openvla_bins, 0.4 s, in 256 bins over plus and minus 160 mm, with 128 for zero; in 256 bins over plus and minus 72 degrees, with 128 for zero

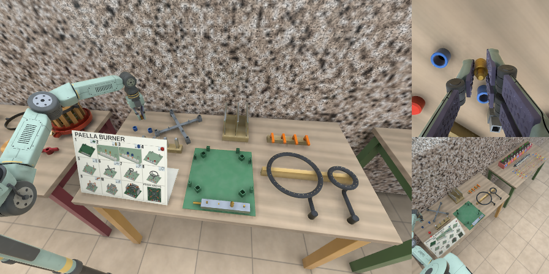R -397 -127 1128, 3 69 72, 81 -44 38, 14. Base. Camera 785, -3 -70 -72

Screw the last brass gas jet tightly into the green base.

186 143 81 128 128 128 0 128 128 128
